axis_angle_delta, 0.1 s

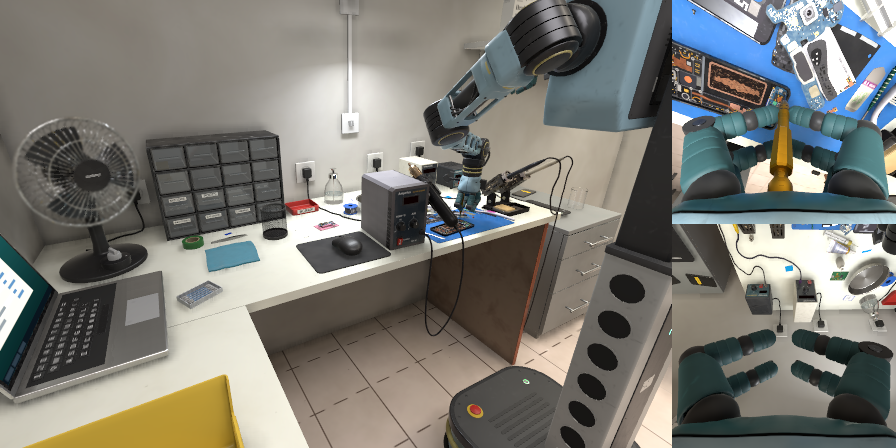R 470 -223 1169, 57 0 -82, 0 100 0, 13, tips 19 -15 109, 19 15 109, -19 15 109, -19 -14 109. L 421 -44 789, 0 0 -100, 45 -89 0, 4, tips 19 10 109, 19 -11 109, -19 -5 107, -19 6 107. Base. Camera -353 844 1214, 82 -41 -39, -46 -89 -2

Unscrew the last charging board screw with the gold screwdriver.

right position: 0.0 0.0 0.0; thumb: 0.0 0.0 0.0; index: 0.0 0.0 0.0; middle: 0.0 0.0 0.0; ring: 0.0 -0.1 0.1
left position: 0.9 -0.9 -0.2; rotation: 0.00 0.00 1.00 38.0; gripper: 0.0; thumb: 0.0 -0.5 -0.4; index: 0.0 0.7 -0.6; middle: 0.0 0.5 -0.4; ring: 0.0 -0.5 -0.4
base: 0.0 0.0 0.0
